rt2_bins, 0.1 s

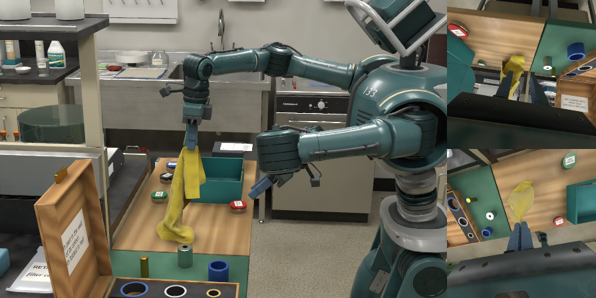R 564 3 266, 9 1 -100, 2 -100 -1, 2. L 391 58 166, 71 -7 -70, 13 99 2, 35. Base. Camera 339 1445 760, 9 -94 -33, -100 -10 1

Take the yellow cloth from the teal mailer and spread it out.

0 128 128 128 128 128 128 255 129 121 120 126 120 137 175 128 128 128
